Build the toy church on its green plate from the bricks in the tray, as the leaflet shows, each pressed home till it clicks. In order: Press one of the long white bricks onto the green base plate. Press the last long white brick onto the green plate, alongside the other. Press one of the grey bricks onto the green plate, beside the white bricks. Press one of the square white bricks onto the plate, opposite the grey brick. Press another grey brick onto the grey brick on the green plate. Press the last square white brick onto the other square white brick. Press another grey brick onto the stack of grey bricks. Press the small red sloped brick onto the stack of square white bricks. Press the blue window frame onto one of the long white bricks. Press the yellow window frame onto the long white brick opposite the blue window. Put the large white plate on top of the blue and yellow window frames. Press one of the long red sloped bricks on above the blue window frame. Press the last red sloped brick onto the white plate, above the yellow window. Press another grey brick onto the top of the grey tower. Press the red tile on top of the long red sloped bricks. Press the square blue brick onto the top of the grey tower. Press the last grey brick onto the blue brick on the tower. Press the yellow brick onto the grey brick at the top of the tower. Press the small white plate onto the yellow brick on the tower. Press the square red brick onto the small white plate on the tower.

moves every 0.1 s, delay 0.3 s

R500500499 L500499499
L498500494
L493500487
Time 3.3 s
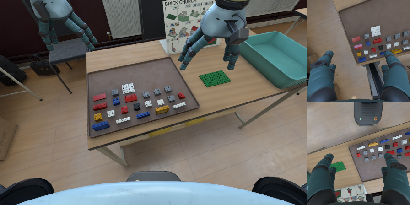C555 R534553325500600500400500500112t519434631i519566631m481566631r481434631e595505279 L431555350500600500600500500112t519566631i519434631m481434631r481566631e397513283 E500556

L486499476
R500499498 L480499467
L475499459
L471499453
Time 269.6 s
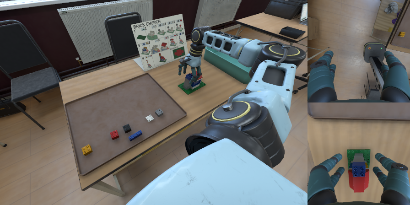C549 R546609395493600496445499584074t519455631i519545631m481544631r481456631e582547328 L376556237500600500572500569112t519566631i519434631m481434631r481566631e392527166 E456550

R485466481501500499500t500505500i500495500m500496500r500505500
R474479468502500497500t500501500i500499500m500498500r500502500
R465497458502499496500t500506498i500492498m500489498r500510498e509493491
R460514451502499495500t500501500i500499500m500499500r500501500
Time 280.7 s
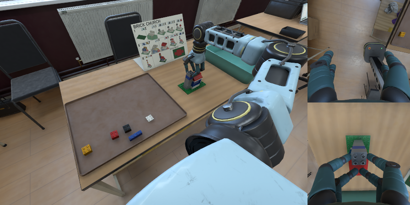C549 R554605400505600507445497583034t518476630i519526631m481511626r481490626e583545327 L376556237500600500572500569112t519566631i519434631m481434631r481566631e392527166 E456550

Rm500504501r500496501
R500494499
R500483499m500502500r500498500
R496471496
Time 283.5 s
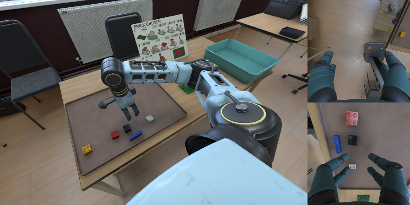C549 R468610333508600506444499583043t519471631i519530631m481529631r481471631e539567343 L377556237500600500572500569112t519566631i519434631m481434631r481566631e393527167 E456550

R449513457e443508477
R452512460e447506474
R458511465
R466510472
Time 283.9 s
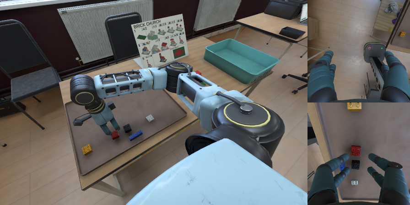C549 R450614318509599506444500583043t519471631i519530631m481529631r481471631e517568340 L377556237500600500572500569112t519566631i519434631m481434631r481566631e393527167 E456550

R476510480
R485508487
R493505494
hold
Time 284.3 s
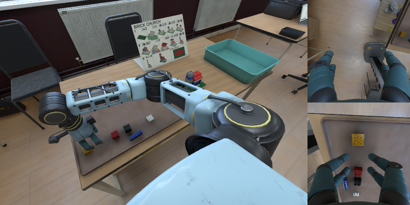C549 R435619306509599506443500582043t519471631i519530631m481529631r481471631e501570332 L377557237500600500572500569112t519566631i519434631m481434631r481566631e393527167 E456550

hold
hold
hold
hold
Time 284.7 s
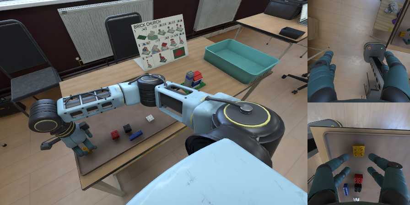C549 R430621303508600506443500582043t519471631i519530631m481529631r481471631e497570328 L377557237500600500572500569112t519566631i519434631m481434631r481566631e393527167 E456550

hold
R502500501
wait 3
R502505499
R502512499
R502516499
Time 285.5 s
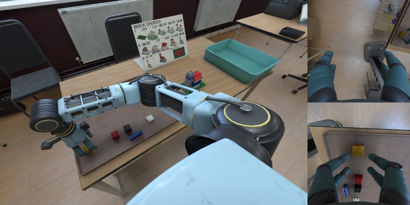C549 R431621303507600506443500582043t519471631i519530631m481529631r481471631e497570329 L377557237500600500572500569112t519566631i519434631m481434631r481566631e393527167 E456550

R501516499
R501513500
R501510500
hold
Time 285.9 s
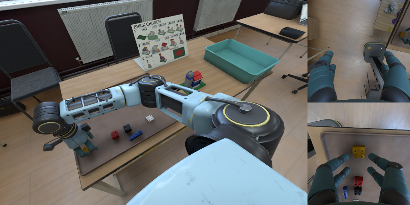C549 R431625303508600506443500582043t519471631i519530631m481529631r481471631e498572328 L377557237500600500572500569112t519566631i519434631m481434631r481566631e393527167 E456550

hold
hold
hold
Rt500510500i500490500m500490500r500510500
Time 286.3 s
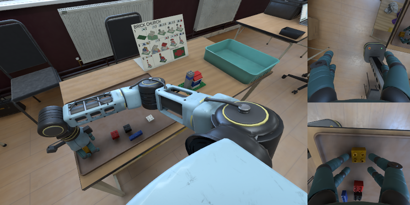C549 R431628303508600506443500582043t519471631i519530631m481529631r481471631e498573328 L377557237500600500572500569112t519566631i519434631m481434631r481566631e393527167 E456550

Rt500508499i500488498m500488498r500512498
Rt500504500i500497500m500497500r500503500
Ri500501500m500496500r500504500
Rt500513495i500482494m500483494r500517494
Rt500526489i500464482m500466482r500535482
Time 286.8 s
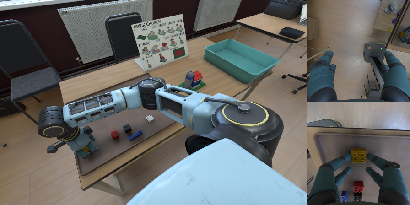C549 R431628303507600506443500582030t519477631i519523631m481523631r481477631e498574328 L377557237500600500572500569112t519566631i519434631m481434631r481566631e393527167 E456550

Rt500531484i500455472m500460473r500540473
Rt500527487i500459475m500476484r500524484
R501496500t500525489i500461479m500480489r500519488
R501490500t500522491i500465482m500484491r500516491
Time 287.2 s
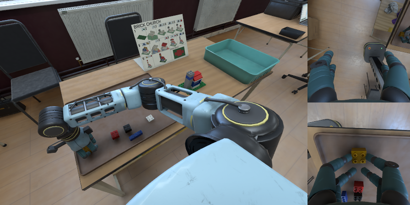C549 R431628303507600506443500582025t519480630i519522630m481507625r481493626e498574328 L377557237500600500572500569112t519566631i519434631m481434631r481566631e393527167 E456550

R501482500t500521492i500467484m500486492r500514492
R502476500t500519493i500469486m500488494r500512494
R502477500t500518494i500471488m500490495r500511495
Rt500517495i500473489m500491496r500509496
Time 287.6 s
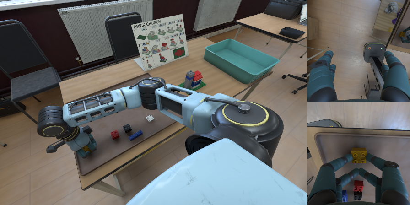C549 R431627303507600506443500582025t519480630i519521630m481505625r481495625e498573328 L377557237500600500572500569112t519566631i519434631m481434631r481566631e393527167 E456550

Rt500515495i500474490m500493497r500508497
R501498500t500514496i500477491m500495498r500506498
Rt500512497i500479493m500497499r500503499
R501499500t500511497i500481494m500499499r500501499
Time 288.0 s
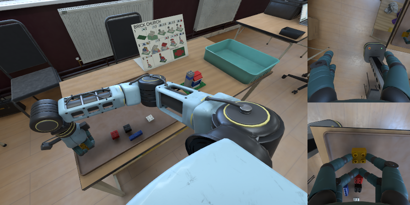C549 R431620303507600506443500582025t519480630i519522631m481506626r481494626e498571329 L377557237500600500572500569112t519566631i519434631m481434631r481566631e393527167 E456550

R502498501t500513496i500478492m500496498r500504498
R507495505t500523490i500465482m500482489r500518489
R514491511t500531483i500454469m500472479r500528478
R526489520t500532483e523494518
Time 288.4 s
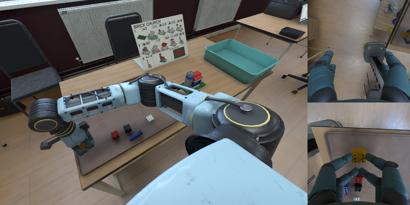C549 R431620303507600506443500582026t519480631i519522631m481507626r481493627e497571329 L377557237500600500572500569112t519566631i519434631m481434631r481566631e393527167 E456550

R537489528t500532483i500453467m500472478r500528478e535494524
R546489535e545494526
R551489539500501499500e552494525
R553488541e556492522
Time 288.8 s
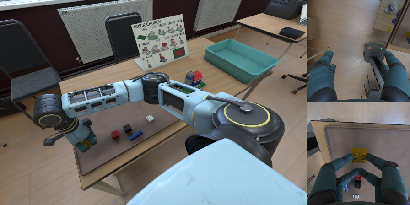C549 R435618306507600506443499582024t519481630i519521631m481505626r481495625e502570332 L377557237500600500572500569112t519566631i519434631m481434631r481566631e393527167 E456550

R554488542
R554488543
R555488543
R555488542
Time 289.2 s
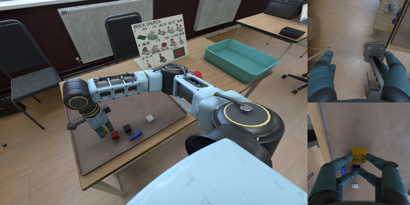C549 R450614318507600506444499583024t519481630i519521631m481505626r481495625e518568340 L377557237500600500572500569112t519566631i519434631m481434631r481566631e393527166 E456550

R555488542
R555488542
R555487542
R555488542501500500500
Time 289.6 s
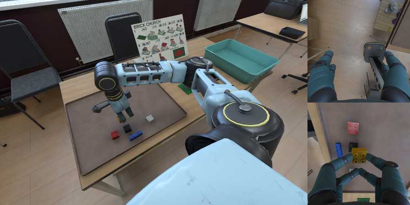C549 R468610333507600506444499583024t519481630i519521631m481505626r481495625e539564344 L377557237500600500572500569112t519566631i519434631m481434631r481566631e393528166 E456550

R554488542
R554487542
R554487542
R554487542
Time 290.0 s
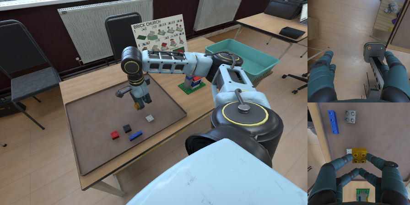C549 R489605349507600506444499583024t519481630i519521631m481505626r481495625e564557340 L377557237500600500572500569112t519566631i519434631m481434631r481566631e393527166 E456550

R554488542
R554487541501501499500
R553487541
R553487541
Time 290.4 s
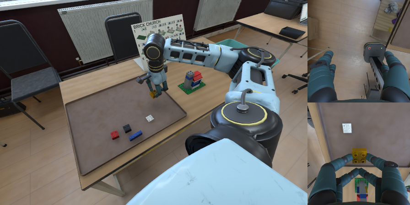C549 R505602361506600506444499583024t519481630i519521631m481505626r481495625e574552335 L376557237500600500572500569112t519566631i519434631m481434631r481566631e393527166 E456550

R553488542
R554488541
R553488541
R552488540501500500500
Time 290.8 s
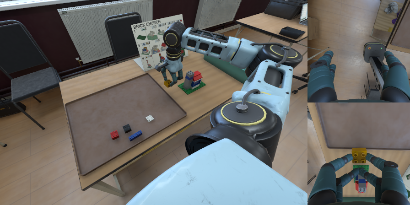C549 R523598376507600506444499583024t519481630i519521631m481505626r481495625e582547329 L376557237500600500572500569112t519566631i519434631m481434631r481566631e393527166 E456550

R549490538
R542496532
R534504526
R522511516
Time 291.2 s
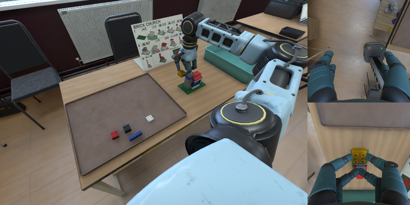C549 R541594390506600506444499583024t519481630i519521631m481505626r481495625e584545327 L376557237500600500572500569112t519566631i519434631m481434631r481566631e392527166 E456550

R512514508
R504511502
R501506500
hold
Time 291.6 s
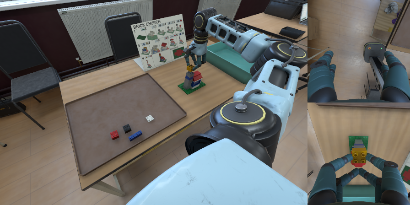C549 R553594400506600506444498583024t519481630i519521631m481505626r481495625e583546328 L376557237500600500572500569112t519566631i519434631m481434631r481566631e392527166 E456550

hold
Rt500531484i500453466
hold
hold
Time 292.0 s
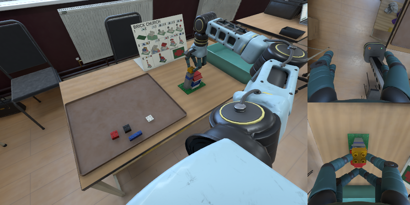C549 R554597401506600507444498583024t519481630i519521631m481505626r481495625e583546328 L376557237500600500572500569112t519566631i519434631m481434631r481566631e392527166 E456550

hold
R499499497
hold
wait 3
R500500499501501501500
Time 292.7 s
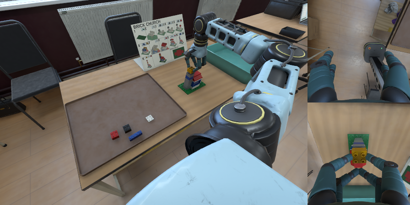C549 R554597400507600507444498583024t519481630i519521631m481505626r481495625e583546328 L376557237500600500572500569112t519566631i519434631m481434631r481566631e392527166 E456550

R500501499
R500501499501501501500
R500502499
R500502499
R500502499
hold
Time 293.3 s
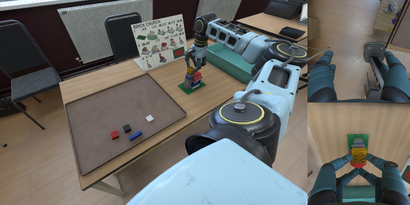C549 R554597400506600507445497584024t519481630i519521631m481505626r481495625e584546327 L376557237500600500572500569112t519566631i519434631m481434631r481566631e392527166 E456550

hold
R501499498500500501500
R501498498
hold
hold
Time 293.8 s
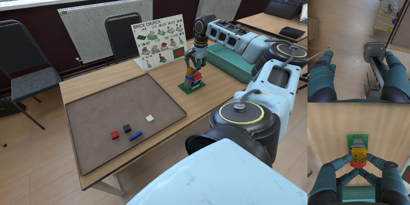C549 R554598401506600508445497584024t518481630i519521631m481505626r481495625e584546327 L376557237500600500572500569112t519566631i519434631m481434631r481566631e392527167 E456550

R501500499
R500501499
hold
hold
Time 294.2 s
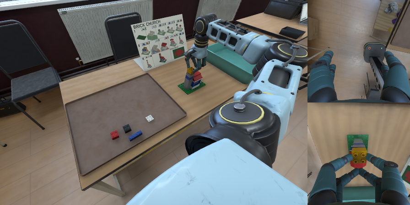C549 R554598400505600508445496584024t518481630i519521631m481505626r481495625e584545327 L376557237500600500572500569112t519566631i519434631m481434631r481566631e392527166 E456550

hold
R500502499
R501504499
R501505499
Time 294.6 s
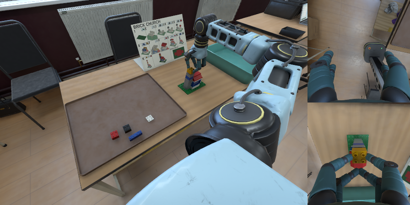C549 R554598400505600508445496584024t518481630i519521631m481505626r481495625e584545327 L376557237500600500572500569112t519566631i519434631m481434631r481566631e392527166 E456550

R501507499t500530485i500452465
R500509499
R501510499
hold
hold
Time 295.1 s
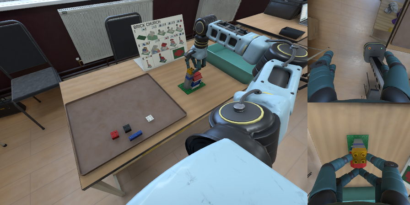C549 R554599401504600508445496584024t518481630i519521631m481505626r481495625e584545327 L376557237500600500572500569112t519566631i519434631m481434631r481566631e393527167 E456550

hold
R500505500t500532483i500453469
R501503500
R501501500
R501500499
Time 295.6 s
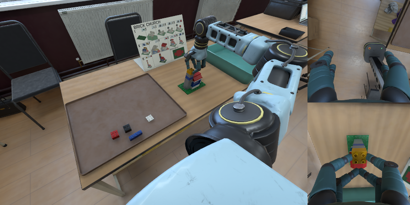C549 R554600401504600508446496584024t518481630i519521631m481505626r481495625e584546328 L376557237500600500572500569112t519566631i519434631m481434631r481566631e393527167 E456550

hold
hold
hold
Rt501528486i500458476m500475482r500525482
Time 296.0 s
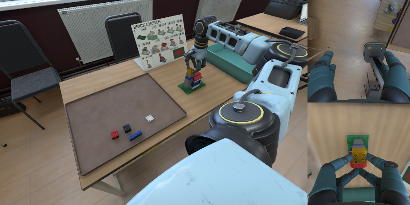C549 R554599400504600507445496584024t518481630i519522631m481505626r481495625e584545327 L376557237500600500572500569112t519566631i519434631m481434631r481566631e393527167 E456550

Rt501520492i500463483m500484491r500516491
Rt500499503i500488499m500508506r500492506
Rt500471506i500519505m500538511r500462511
Rt500461503i500541501m500557505r500443505
Rt500466499i500541499m500544502r500456502
Rt500477495i500529496m500531495r500469495
Ri500514496m500516496r500484496
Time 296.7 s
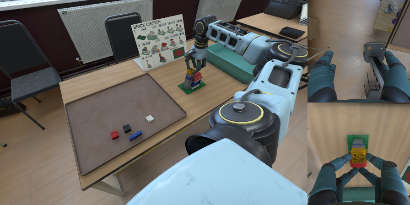C549 R554599400504600508445496584032t518474634i519522633m481514632r481486632e584545327 L376557237500600500572500569112t519566631i519434631m481434631r481566631e393527167 E456550

R500499499
R500497499t500504499i500497498m500497498r500503498
R499489499t500511499i500490499m500490499r500510499
R497480496t500511500i500489500m500489500r500511500
